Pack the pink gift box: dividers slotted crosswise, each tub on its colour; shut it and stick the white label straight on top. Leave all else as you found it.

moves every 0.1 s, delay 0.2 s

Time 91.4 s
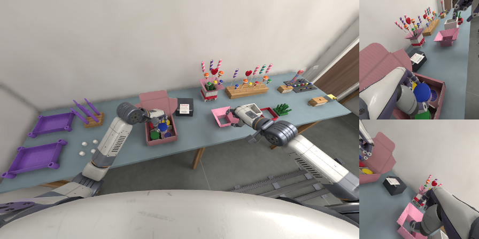C554 R564625344480589541461455580031t515515624i515578625m506543575r490540567l478539560e629595236 L477637340518598489451499413030t515486624i515425626m507455563r490457556l478459551e413626265 E500554

hold
hold
hold
hold
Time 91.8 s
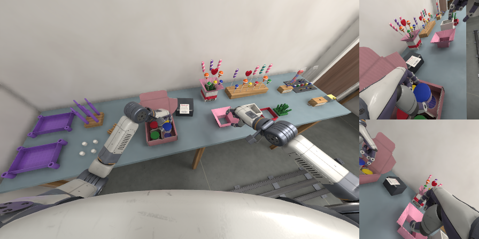C554 R564624344480589541461455580031t515515624i515578625m506543575r490540567l478539560e629594236 L481639342517598489448500415030t515486624i515425626m507455563r490457556l478459551e416626267 E500554

L500503500
L500508500
L500516499
L500522498
L500527498
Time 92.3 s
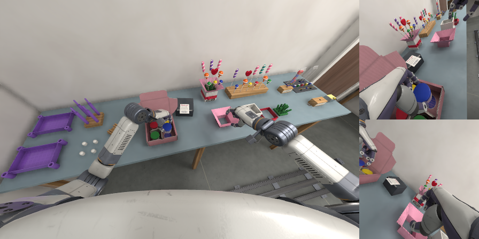C554 R564624344480589541461455580031t515515624i515578625m506543575r490540567l478539560e629594236 L481641342518598490448500415030t515486624i515425626m507455563r490457556l478459551e416627266 E500554

L500529499
L500527500
L500522500
L500514500t502488499
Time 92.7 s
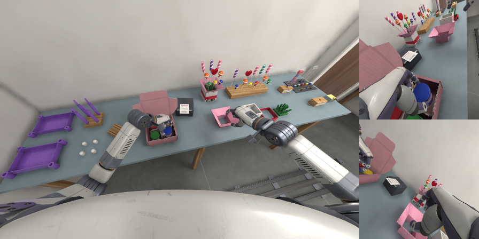C554 R564624344480589541461455580031t515515624i515578625m506543575r490540567l478539560e629594236 L481651341517598489448500415030t515486624i515425626m507455563r490457556l478459551e416628262 E500554

L500508500
L500503500
hold
hold
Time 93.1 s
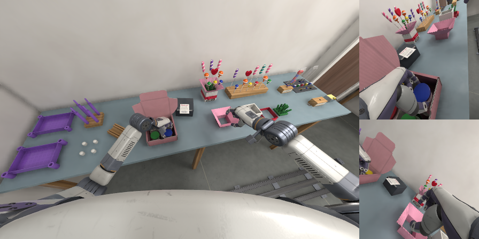C554 R564624344480589541461455580031t515515624i515578625m506543575r490540567l478539560e629594236 L481656342518598489448500415030t516486625i515425626m507455563r490457556l478459551e416629260 E500554

hold
Lt500494499i500506499
Lt499500500i500501500
Lt500502500i500498500
Lt500504500i500496500
Lt500505500i500492500m500501503r500501502l500501501
Lm500500506r500503503l500501504
